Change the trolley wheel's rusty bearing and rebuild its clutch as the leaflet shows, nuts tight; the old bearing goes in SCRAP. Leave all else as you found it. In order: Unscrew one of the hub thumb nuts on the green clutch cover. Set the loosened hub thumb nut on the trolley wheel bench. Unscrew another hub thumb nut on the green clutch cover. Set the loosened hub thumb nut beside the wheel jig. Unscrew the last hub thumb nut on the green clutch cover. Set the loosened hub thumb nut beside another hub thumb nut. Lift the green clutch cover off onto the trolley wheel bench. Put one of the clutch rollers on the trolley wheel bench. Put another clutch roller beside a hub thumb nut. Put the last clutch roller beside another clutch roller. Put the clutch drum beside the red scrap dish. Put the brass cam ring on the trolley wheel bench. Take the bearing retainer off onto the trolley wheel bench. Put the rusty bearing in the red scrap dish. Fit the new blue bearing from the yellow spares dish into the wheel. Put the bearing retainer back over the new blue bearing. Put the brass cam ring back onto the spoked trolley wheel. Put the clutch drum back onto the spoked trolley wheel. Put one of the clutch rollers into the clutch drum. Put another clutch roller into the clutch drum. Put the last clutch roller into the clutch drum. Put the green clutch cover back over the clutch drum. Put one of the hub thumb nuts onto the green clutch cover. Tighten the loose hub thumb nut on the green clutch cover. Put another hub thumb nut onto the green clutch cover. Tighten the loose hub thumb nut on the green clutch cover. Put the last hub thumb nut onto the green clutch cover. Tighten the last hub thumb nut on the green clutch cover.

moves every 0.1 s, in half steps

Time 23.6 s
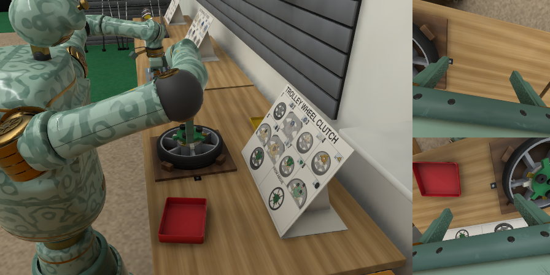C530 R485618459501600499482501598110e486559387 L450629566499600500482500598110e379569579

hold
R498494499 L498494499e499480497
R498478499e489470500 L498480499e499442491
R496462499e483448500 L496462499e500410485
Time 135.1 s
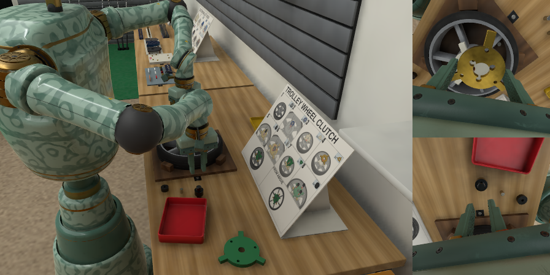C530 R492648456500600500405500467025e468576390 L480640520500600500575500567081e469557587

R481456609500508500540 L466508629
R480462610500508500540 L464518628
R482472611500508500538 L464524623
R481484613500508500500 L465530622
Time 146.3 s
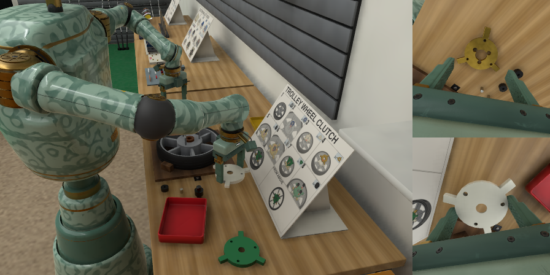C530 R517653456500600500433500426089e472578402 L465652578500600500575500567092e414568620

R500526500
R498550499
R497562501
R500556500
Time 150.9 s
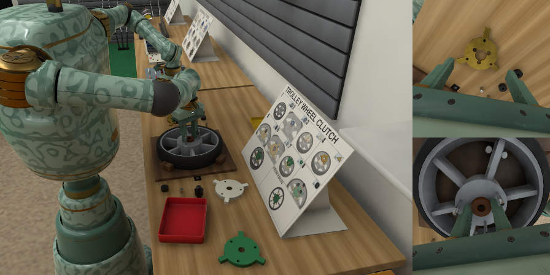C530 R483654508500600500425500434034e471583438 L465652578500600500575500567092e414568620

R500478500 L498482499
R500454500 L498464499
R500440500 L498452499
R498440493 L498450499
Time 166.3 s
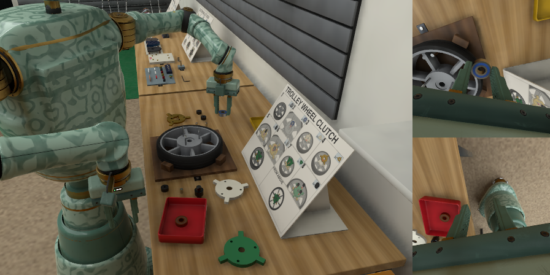C530 R452638390500600500405500468042e394566348 L514640528500600500595500469034e480568590

L513498462500510500500 B500500522
L515498461501510498500 B500499523
L516498459501510498500 B499499524
L515498456498508499500 B499500524
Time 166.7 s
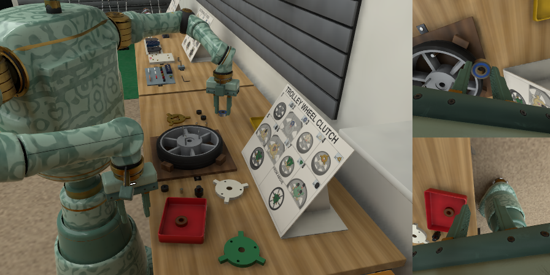C530 R458638394500600500408500462042e403566348 L514640528500600501595500468034e479569589

L515498456498510499500 B499500524
L516498459500510500500 B499500525
L515498456500510500500 B500500525
L515498456500510500500 B500500525
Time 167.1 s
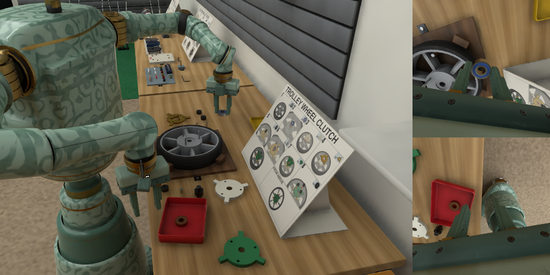C530 R464638400500600500411500454042e413566350 L514640528500600500595500468034e478570589

L517500457500510500500 B499499525
L516498459499508497500e528496466 B499499524
L514498458499508497500 B499500524
L514498460500510500500 B499500523
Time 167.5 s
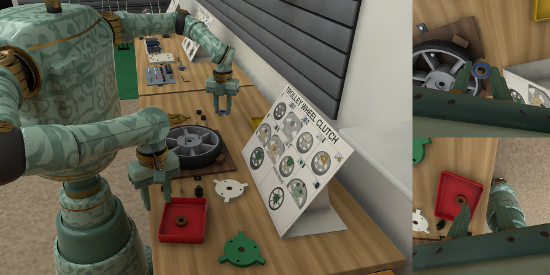C530 R470638405500600500415500448042e422566352 L514640528500600500595500469034e476570588

L515500463500510500500 B500500522
L513498462500508500500 B500500522
L513498462500508500500 B499500521
L512498464500508500500 B499499520
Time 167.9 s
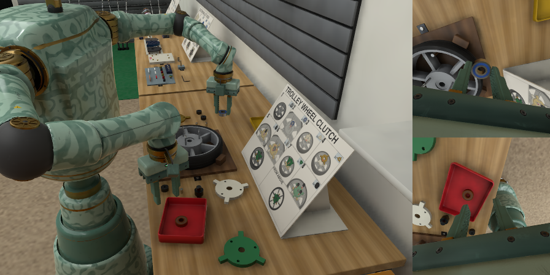C530 R474638411500600500418500443042e431566354 L514640528500600500595500469034e474570587

L511498468501508498500 B500499519
L512498470499508497500 B500500518
L511500472498506499500 B499500517
L510500476500506500500 B499500515
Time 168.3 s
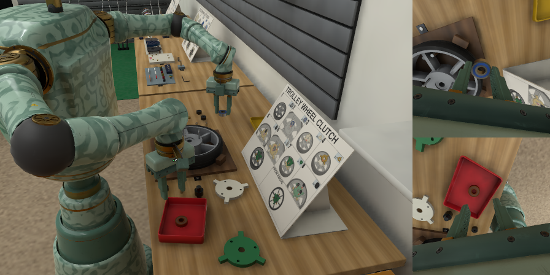C530 R478638416500600500421500438042e437566357 L514640529500600500595500469034e472571586

L508498475500506500500 B500500514
L507498477500504500500 B500500513
L508498480500504500500 B500500511
L506498485500504500500 B500500509
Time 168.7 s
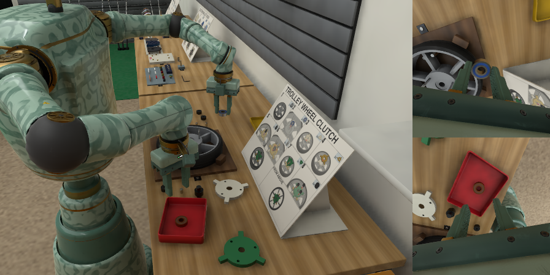C530 R480638419500600500424500436042e442566359 L515640529500600500595500469034e471571585

L503498488 B499500508
L502500490500502500500 B499500506
L501498492 B500500504
L501498496500502500500 B500500503
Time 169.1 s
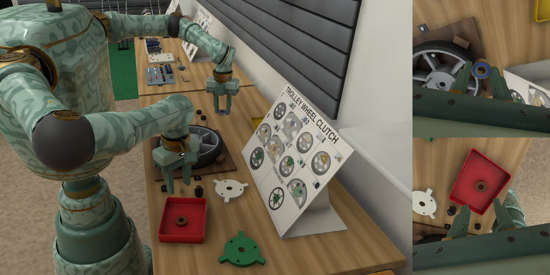C530 R481638420500600500425500434042e444566360 L514640529500600500595500469034e470572584

L501500498
hold
hold
hold
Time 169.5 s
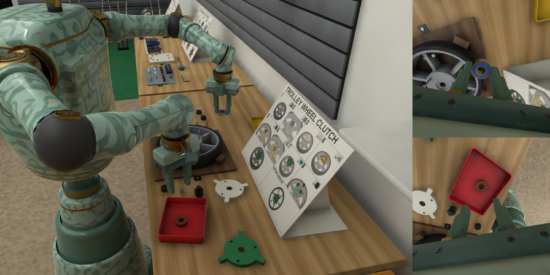C530 R481638420500600500425500434042e445566360 L514640529500600500595500469034e470572584

L494500498
L474498483
L448498464
L421498445
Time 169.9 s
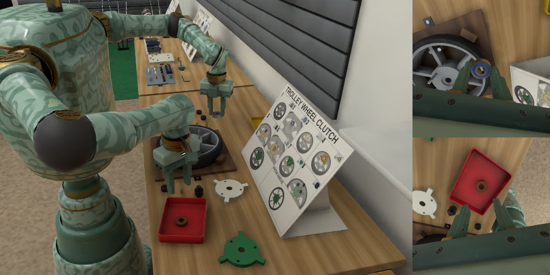C530 R481638420500600500425500434042e444566360 L507640524500600500595500469034e470571585

L404498434
L403498436
L415500443499502502500
L437500458
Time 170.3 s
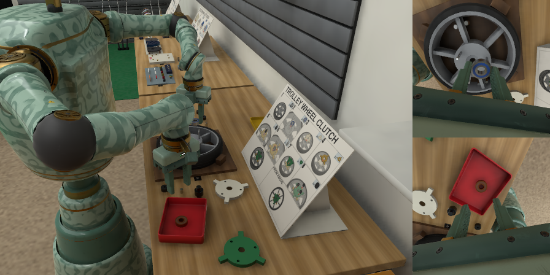C530 R481638420500600500425500434042e444566360 L487640510500600500595500468034e472571581

L459498473
L479498487
L493500495
hold
hold
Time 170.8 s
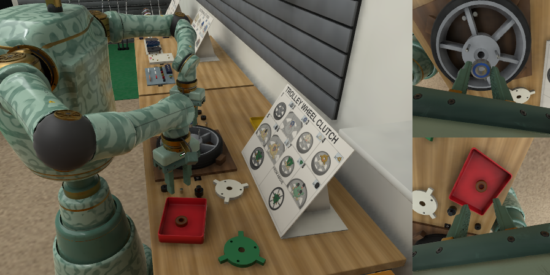C530 R481638420500600500425500434042e444566360 L484640508500600500595500468034e474571578

R518506520500498500509 L497510501
R539514541500496500524 L499524502
R564522562500494500500 L501538503
R577526576500494500516 L502546501
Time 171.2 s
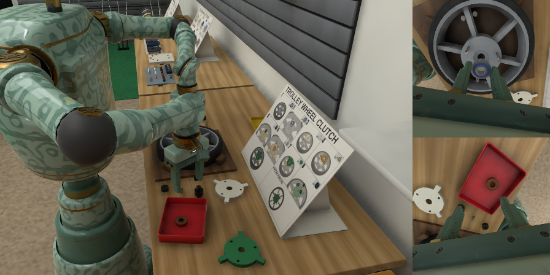C530 R489641428500600500427500432066e453568368 L484645508500600500595500468034e474574578

R583528584500492500500 L500546500
R583530584501492498515 L498538499
R581532584501492498500 L499520502
R579538578501492498506 L499506502
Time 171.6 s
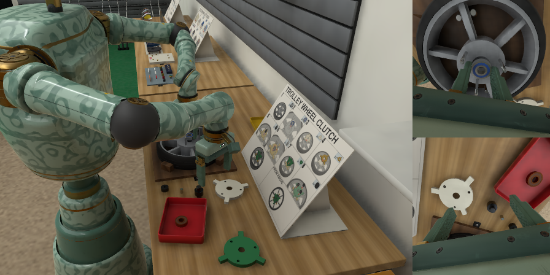C530 R507648446499600500431499428097e467573389 L484653508500600500595500468034e473579577

R562552561
R540564540500496496500
R520556519
R506540507501498498500
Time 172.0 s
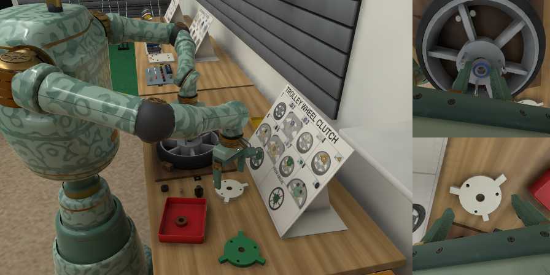C530 R517659456499600500433499426103e471581404 L484653508500600500595500468034e473579577

R502522501 L498498499
hold
hold
hold
hold
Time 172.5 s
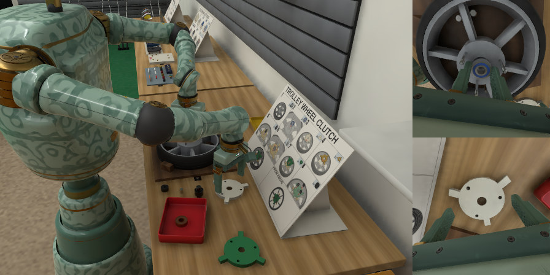C530 R517662456500600500433500425103e471583405 L484653508500600500595500468034e473579577

hold
hold
L497498501
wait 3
L500506500514498497500
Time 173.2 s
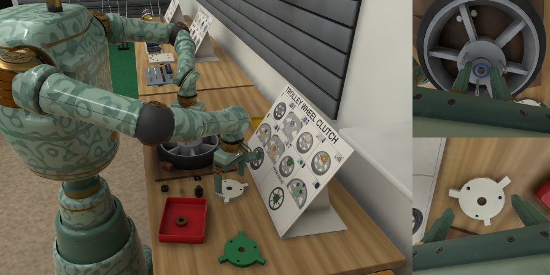C530 R517662456500600500433500425103e471583405 L484653508500600500595500468034e473579577

L499510502524498492500
L500510500517500494500
L500510500
hold
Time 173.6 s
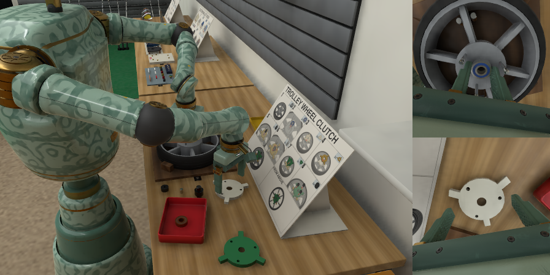C530 R517662456500600500433500425103e471583405 L484655509503599511595501469034e476578571

L498502499
L497502497
L497502497
L498502499488500504500
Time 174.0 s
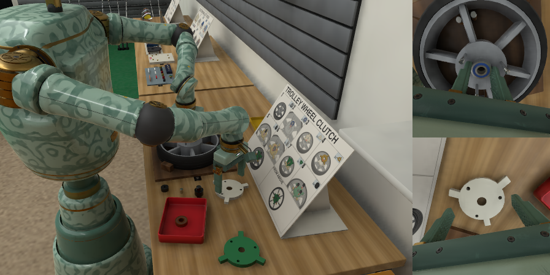C530 R517662456500600500433500425103e471583405 L484656508503599511595501469034e476579571

L499504502477500508500
L499502502481500505500
hold
hold
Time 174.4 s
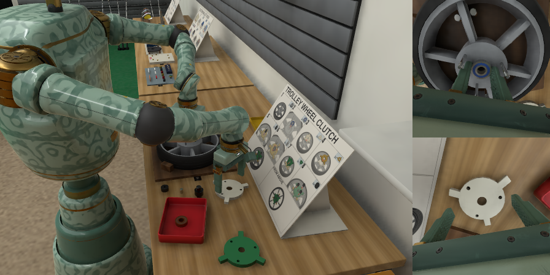C530 R517662456500600500433500425103e471583405 L484656508500600499595500469034e473581577

L499500502502500501510
L499500502500500500507
hold
hold
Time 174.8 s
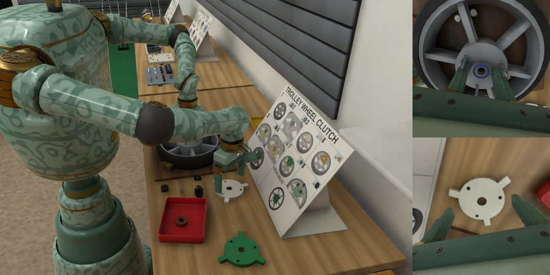C530 R517662456500600500433500425103e471583405 L484656508499600500595500469041e473581577

hold
hold
R498514499
R496530499
R496534499
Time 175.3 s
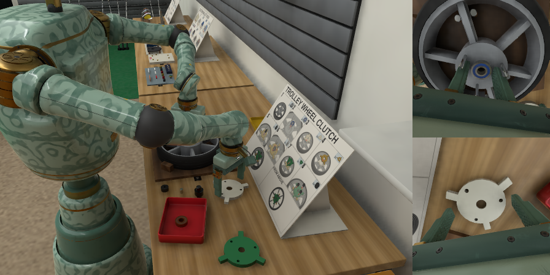C530 R517666456500600500433500425103e470585406 L484656508499600500595500469041e472581577

R498526499
R500514500
hold
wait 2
R500498500500500500460
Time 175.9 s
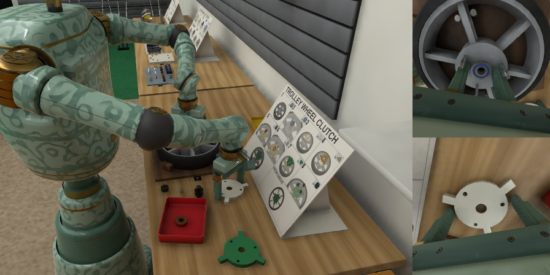C530 R517669456500600500433500425103e470587407 L484656508500600500595500469041e472581577

R500498500500500500460
R498498499500500500460
R498498499498500499490
R500498500498500499490
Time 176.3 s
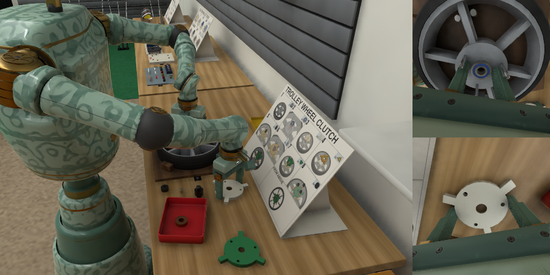C530 R517669456500600500433500425089e470587407 L484656508499600500595500469041e472581577

R499500502500500500490
hold
hold
hold
hold
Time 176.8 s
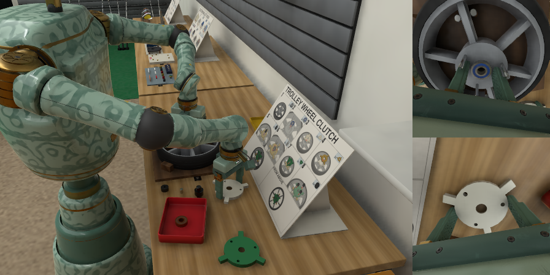C530 R517669456500600500433500425089e470587407 L484656508499600500595500469041e472581577

R498488499 L498478499
R498474499500498500500 L498458499501500498500
R499442504501492498500 L500448500
R493414512500488500500 L497446507502498501500
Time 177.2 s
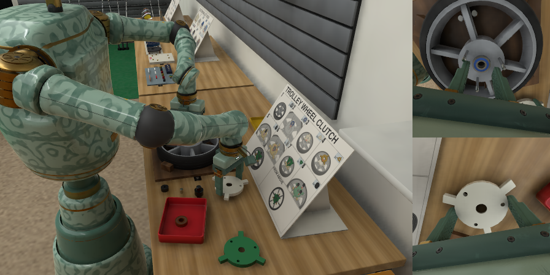C530 R517663456501600500435500424089e471584405 L484649508500600500595500469041e473577578

R477404536500484500500 L488450536502480501500
R460414562500480500500 L478460571500462500500
R447434584499480502500 L470478604500454500500
R438450598499482502500 L465496622500452500511
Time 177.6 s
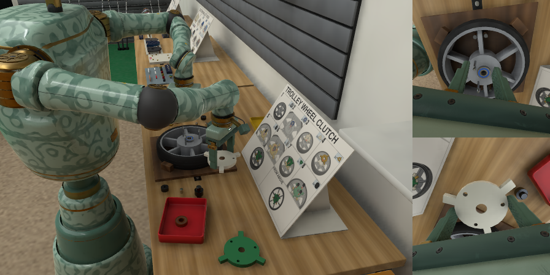C530 R509645468501600500446500416089e473573407 L480641522501600500600499491041e466570591

R435462599500482500500 L465510626500450500500
R435468599502482501500 L463518625499450502526
R434476601502482501500 L463526625499450502500
R434484601502484501500 L464532623502450501517
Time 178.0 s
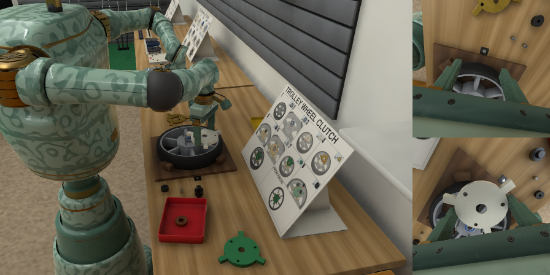C530 R496639489501600500458500409089e475570421 L473644549500600499596500528069e441570611

R436492595500484500500 L464536623502450501500
R446498582500486500500 L467540616500452500508
R460510557502490501500 L474556593500460500500
R477520532502494501500 L482570566502468501500
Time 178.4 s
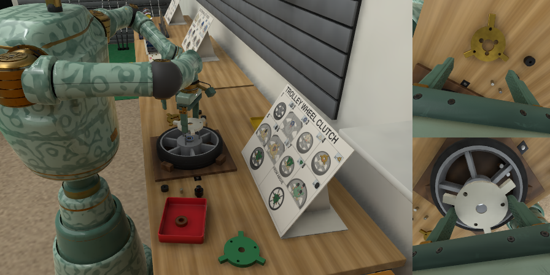C530 R484639506500600499467500406089e473570436 L466654573500600499581500559094e419569619

R493522512 L492562536502480501500
R499514502 L497544514500490500500
R498506499 L499522504501496498500
hold
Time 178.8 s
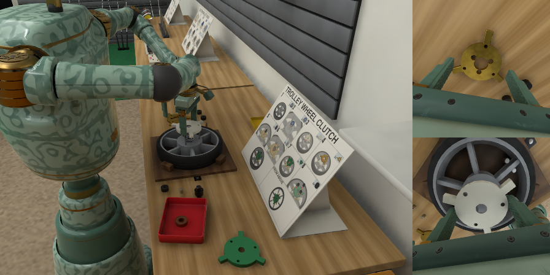C530 R483642508500600500468500405089e473573438 L465664578500600500575500567094e419570619

hold
hold
hold
hold
R501502498
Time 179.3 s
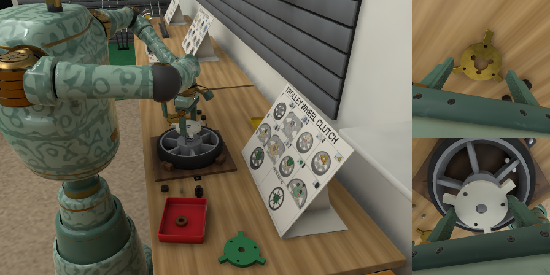C530 R483643508500600500468500405089e473573438 L465664578500600500575499567094e419570619

R503504499500498500500
R501508498
R498510499
R498510499
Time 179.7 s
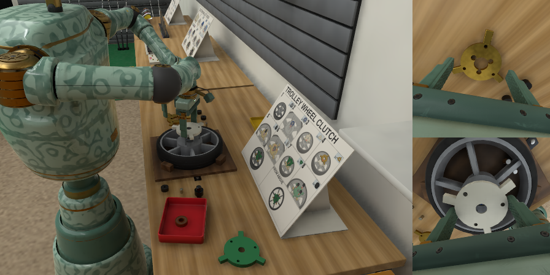C530 R483645508500600500469500405089e473574438 L465664578500600500575499566094e419570619

R500508500
hold
hold
hold
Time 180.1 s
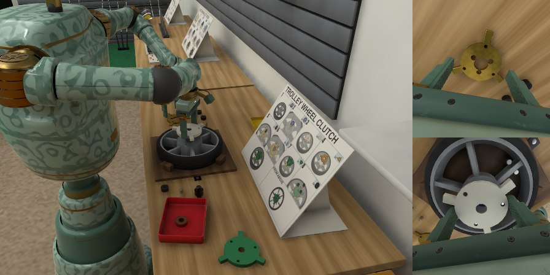C530 R484646508500600500469500405089e473574438 L465664578500600500575499566094e419570619

R498514499
R498528499
R498532499
R500526500
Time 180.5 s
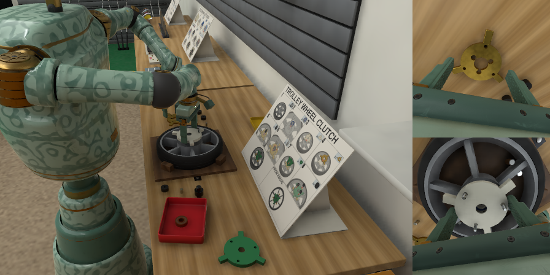C530 R484651508500600500469500405089e472577438 L465664578500600500575499566094e419570619

R499522497
R499518497
R500510500
hold
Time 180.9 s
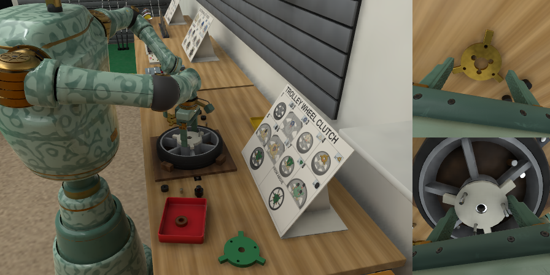C530 R484654508500600500469500405089e472580439 L465664578500600500575499566094e419570619

hold
R498502499500500500512
hold
hold
R500500500
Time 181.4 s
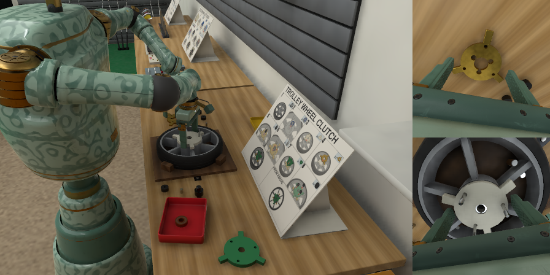C530 R484654508500600500469500405101e471580439 L465664578500600500575499566094e419570619

hold
hold
L501516498
L501532498
L501534498
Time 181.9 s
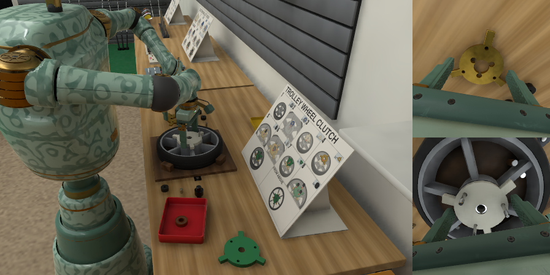C530 R484654508500600500469500405101e471580439 L465669578500600500575500566094e421571619

L501526498
L498514499
hold
hold
hold
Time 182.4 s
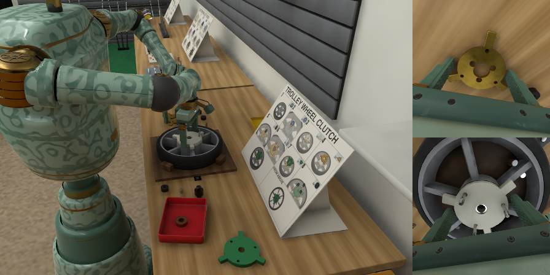C530 R484654508500600500469500405101e471580439 L465671578500600500575499566094e423573618

L500498500500500500460
L500498500500500500460
L500500500500500500460
L498500499500500500490
L498500499500500500490
L500500500500500500490
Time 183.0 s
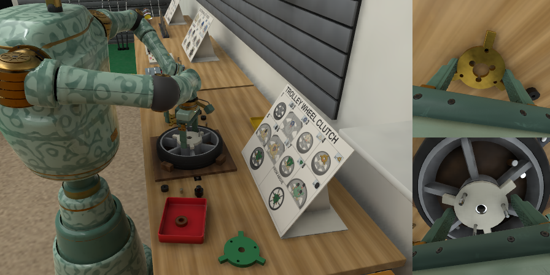C530 R484654508500600500469500405101e471580439 L465671578500600500575499566081e423573618

hold
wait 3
R500480500 L498490499
R500458500 L499474497
R500446500 L502436494
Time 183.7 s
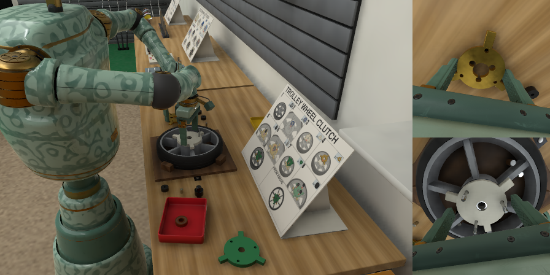C530 R484650508500600500469500405101e472577439 L465669578500600500575500566081e422572618

R500446494500504500500 L505402483
R504452463500520500500 L512402449
R512460427500536500500 L522418412
R520478396500546500500 L532440386e599502473
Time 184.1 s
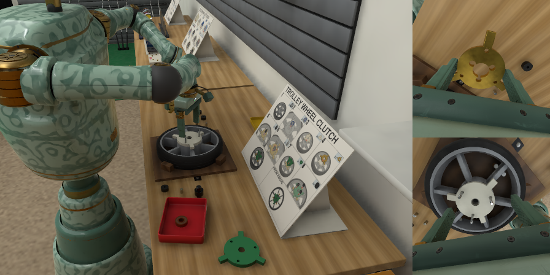C530 R485640501501600500456500410101e474571430 L467650568500600500574500567081e423569618

R521496377499548502483 L535456374
R519510370499548502500 L535464374
R519522370499550502468 L531466373
R519534372498550499500 L532472371
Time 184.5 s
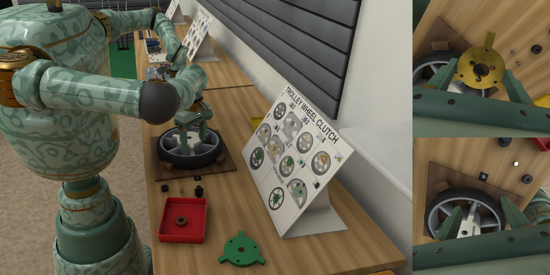C530 R489641474500600500427501432054e473572404 L475642541500600501574500567081e450569606

R516544377497548501477 L534480371
R517548393499542502500 L533488378
R512550415500536500500 L530494391498498499500
R505546448498524499500 L521506420
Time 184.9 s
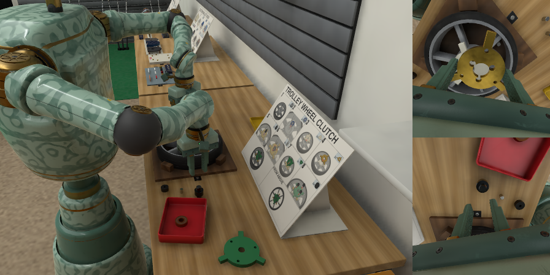C530 R493651451500600501409500458031e465578386 L482640515500600501574500567081e471569584

R501538477498512499500 L512518453
R500522496 L505520483
R500508500498502499497 L501514496
R500498500500500500497
